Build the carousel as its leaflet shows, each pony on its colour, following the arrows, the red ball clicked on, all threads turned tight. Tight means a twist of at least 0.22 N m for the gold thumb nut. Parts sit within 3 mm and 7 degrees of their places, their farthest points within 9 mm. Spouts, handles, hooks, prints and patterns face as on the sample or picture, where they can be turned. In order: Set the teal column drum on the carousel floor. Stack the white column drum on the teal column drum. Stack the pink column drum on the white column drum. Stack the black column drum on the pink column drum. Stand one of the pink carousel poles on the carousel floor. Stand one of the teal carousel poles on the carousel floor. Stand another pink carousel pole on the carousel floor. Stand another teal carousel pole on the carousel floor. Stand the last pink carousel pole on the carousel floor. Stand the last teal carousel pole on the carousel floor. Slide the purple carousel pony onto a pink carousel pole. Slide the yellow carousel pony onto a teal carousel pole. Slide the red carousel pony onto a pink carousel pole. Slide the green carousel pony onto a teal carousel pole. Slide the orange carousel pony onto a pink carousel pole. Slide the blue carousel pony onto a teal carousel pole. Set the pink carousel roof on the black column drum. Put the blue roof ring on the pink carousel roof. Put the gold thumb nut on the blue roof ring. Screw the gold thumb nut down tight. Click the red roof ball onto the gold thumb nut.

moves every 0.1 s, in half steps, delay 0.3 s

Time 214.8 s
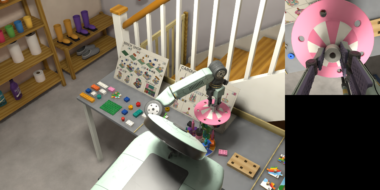C542 R569782539500600501559501419030e490759510

R477524488e471508488
R491528496e482502489
R498532498e489504496
R500538500e488514502
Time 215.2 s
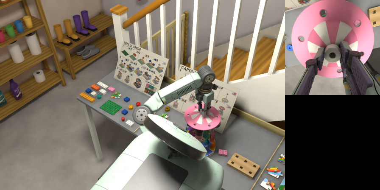C542 R557785533500600501559500419030e479762506

R500556502e485524505
R500570502
R500570500
R500556500
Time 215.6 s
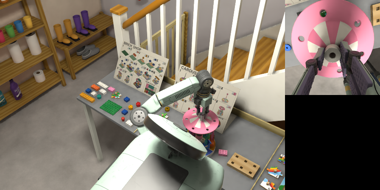C542 R557792533500600500559500419030e477764506

R500542500
R500532500
R500524498
R500518500
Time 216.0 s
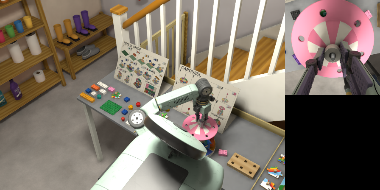C542 R557806533500600500559500419030e474770507

hold
R500504500
hold
hold
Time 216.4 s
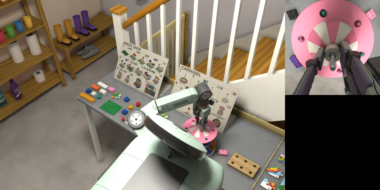C542 R557811533500600500559500419030e473771507

R500502500500500500513
hold
hold
hold
hold
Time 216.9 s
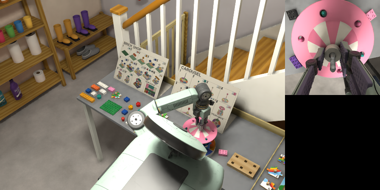C542 R557811533500600501559500419032e473771507

hold
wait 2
R500488500
R500470500
R498444500
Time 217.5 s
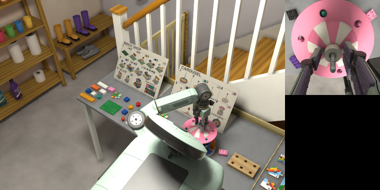C542 R557811533500600500559500419044e473771507

R493426504500500500516
R484422511
R473432520500498500500
R458458527
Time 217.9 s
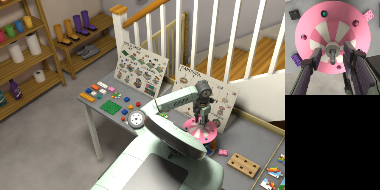C542 R557803533500600500559500419044e474767506

R446482535500498500500
R433510544500496500500
R427532552
R425548552500498502500e461524479
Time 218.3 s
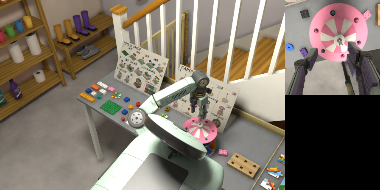C542 R550791538501600500559500420060e473765503

R424558550500498502500e461512471
R424562548500496502500e464520475
R424564550e466536484
R428564549500498500500e472542491
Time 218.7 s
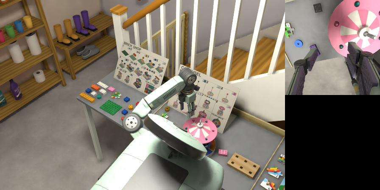C542 R535798548500600500561500421060e465770499

R428568549500496500500e474524485
R428572547e478512480
R434570546502498502500e481518486
R437576543502498502500
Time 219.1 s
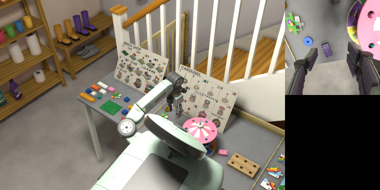C542 R519811559500600499563499422060e458777496

R444582538502496500500
R455584530
R466582523
R482564514
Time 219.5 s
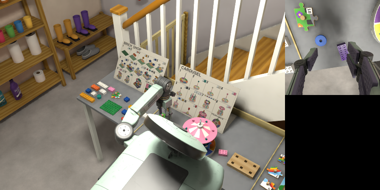C542 R506827568500600500564500423060e455783495

R493540506
R498520500
R502504500500498500500
R502500500
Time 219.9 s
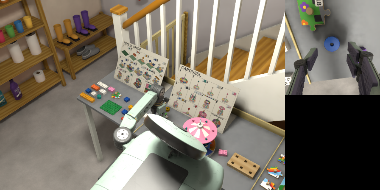C542 R499842572500600500565500424060e453790495

hold
hold
R500508500
R502518500
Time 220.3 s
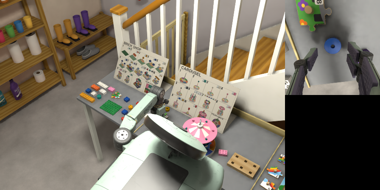C542 R499844572500600500566500425060e453791495

R502532500
R502538500500500500492
R500534500
R500522500
R500512500
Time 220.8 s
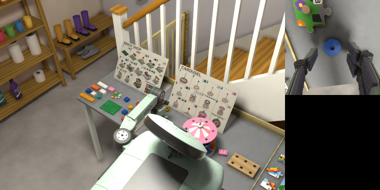C542 R500848572500600500566500425059e453793495

hold
hold
R500500500500500500485
hold
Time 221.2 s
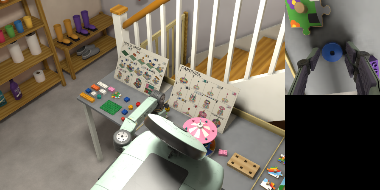C542 R500853572500600500566500425052e452795495

hold
hold
hold
R500498500500500500493
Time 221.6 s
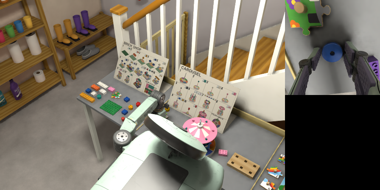C542 R500853572500600500566500425041e452795495

hold
hold
hold
R500488500
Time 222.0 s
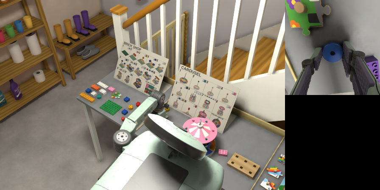C542 R500852572500600500566500425040e452795495

R504472497
R518448486
R534430475
R546420466
R555418458
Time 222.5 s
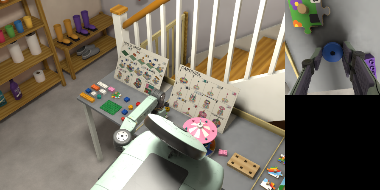C542 R501847571500600500566500425040e453792495

R562418455
R562422455
R564422452
R562424453
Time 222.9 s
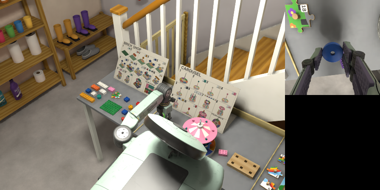C542 R512830563500600501566500425040e454782494

R566422452
R564424452
R566424452e531466514
R566424452e533482524
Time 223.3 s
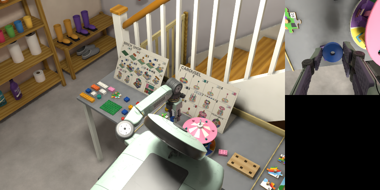C542 R525814553500600500566500425040e459773495

R568424452e539488533
R567428450e544490536
R560442453e542484528
R553458461e538488525
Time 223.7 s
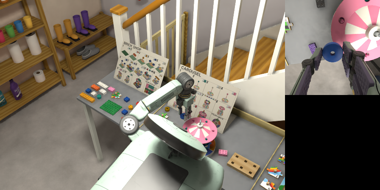C542 R539797543500600500566500425040e466767499

R538480474e524496520
R523498483
R509506494
R502504498
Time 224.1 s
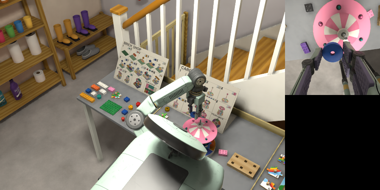C542 R550788534500600500566500425040e474765504

hold
hold
R513502502
R523504502
R529514500
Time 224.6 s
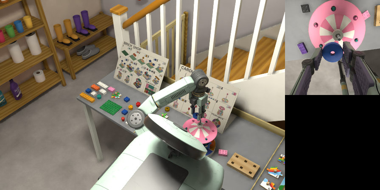C542 R551789533500600500566500425040e474765504

R526522499
R516528499
R506526501
R500528502
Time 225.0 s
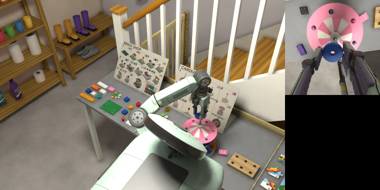C542 R556792533500600500566500425040e477765507

R500532500
R500540500
R500546500
R500540500
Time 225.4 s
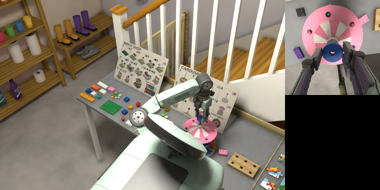C542 R557797534500600500566500425040e476767508

R498526500
R500510500
hold
hold
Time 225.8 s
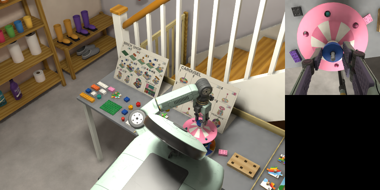C542 R557805533500600500566500425040e474771508

R500500500500502500513
hold
R500500500500500500500
hold
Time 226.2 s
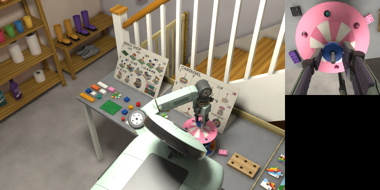C542 R557806533500600500566500424040e474771508

hold
hold
hold
hold
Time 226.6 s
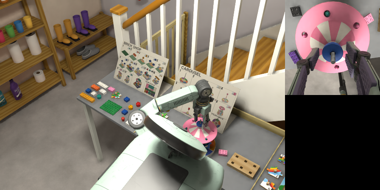C542 R557806533500600500566500424053e474771508

R500486500
R498468500
R497444505
R494428511500500500497
R485434527500498500500
R475454546
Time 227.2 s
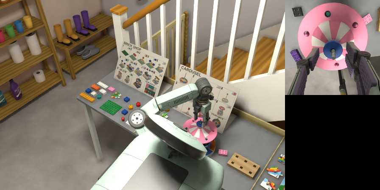C542 R557799534500600500565500424053e475768508

R465486568500498500500
R457514582500498500500
R450540588500496502500
R452554587502496502500
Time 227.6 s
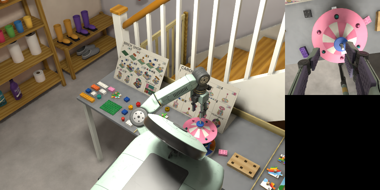C542 R552789543501600500566499425050e477765507

R454562587e493520506
R454566587502496500500e494512501
R452564585
R452566585502496502500
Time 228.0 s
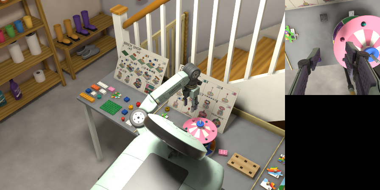C542 R542799561500600499568499427050e476771510

R454566585
R454568587502498500500
R456566584502498500500
R454568585502496502500
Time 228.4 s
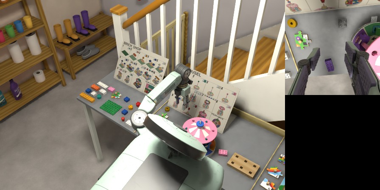C542 R532813579500600499570500428050e477777513

R454572585502496502500
R457572582
R460574575502498500500
R466572566
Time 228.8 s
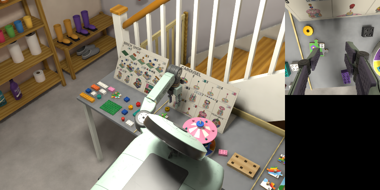C542 R523826596500600499571499430050e482784518

R476558544502498502500
R489540525
R496522509
hold
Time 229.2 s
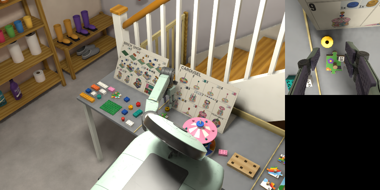C542 R516840609500600499572499431050e490792524

R500500500
hold
hold
hold
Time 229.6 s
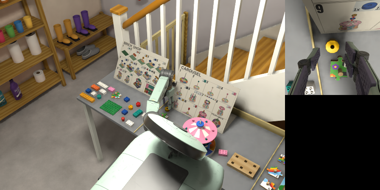C542 R515843610500600500572500431050e491793524

R500508500
R500520502
R500534502500498500500
R502540502502498500493
R500534500
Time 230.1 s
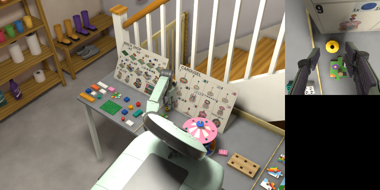C542 R515845610500600500572500431050e490794524

R500524500
hold
R500504500
hold
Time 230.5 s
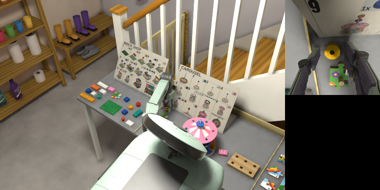C542 R516851610500600501573501432044e489797524

R500500500500500500479
R500500500
hold
hold
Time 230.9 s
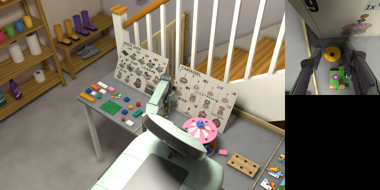C542 R516852610500600501573501432042e489797524

hold
hold
hold
hold
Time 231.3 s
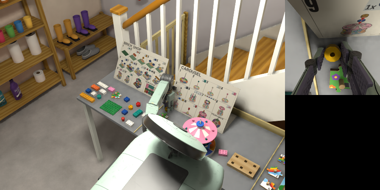C542 R516852610500600501573501432032e489797524

hold
hold
R500486498
R501472496500498500500
R509452484500490500500
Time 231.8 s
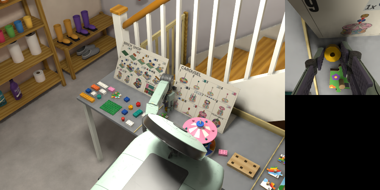C542 R516852610500600501573501432032e489797524

R516442470500480500500
R524436458498470500500
R527438452498464498500
R529442449498462498500
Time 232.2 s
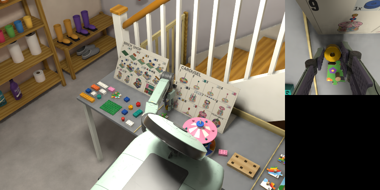C542 R517843607500600501578501437032e486793522

R528442447500460500500
R530444445500460500500
R530444445498460500500
R532444445498462498500
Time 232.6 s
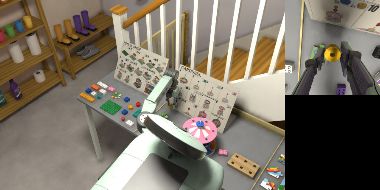C542 R523831597500600501592501460032e481786518

R532444445498462498500
R531444443500460500500
R532446445500460500500
R532446445498462498500
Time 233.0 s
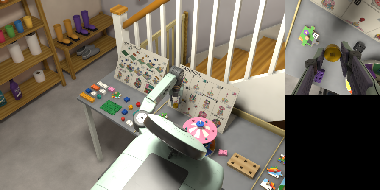C542 R530818584500600501600501491032e478778514

R532444445498460498500
R530446445498460500500
R532448445500460500500
R531448443500462500500e501472485
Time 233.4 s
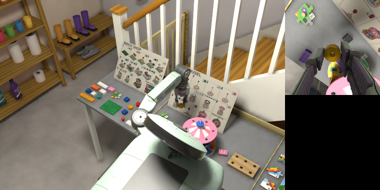C542 R536808574500600501599500516032e476770509

R531448443498462500500e503488495
R531450443498460498500e506492501
R533452442498462498500e507488496
R533456442500466500500e510488498
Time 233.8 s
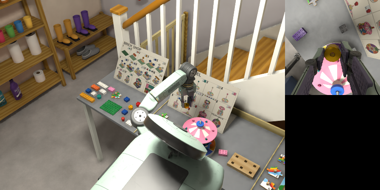C542 R542797562499600501591500542032e477764506

R528468447500474500500e509496502
R521486461498484500500e505502505
R514502477498492500500
hold
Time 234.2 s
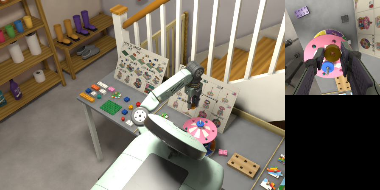C542 R549788550499600501578500563032e478762506

R502504498
R500500500
hold
R502500498
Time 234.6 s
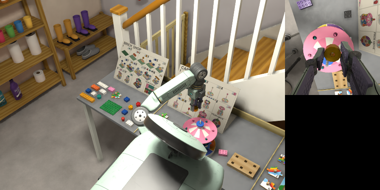C542 R550788547499600500575501566032e478762506

R504500491
R510500480
R519502462
R526504448500500498500
R524510446
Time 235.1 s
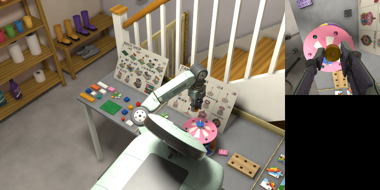C542 R551789545499600500575501566032e478762506

R518514460
R512520477
R504524491
R500526500
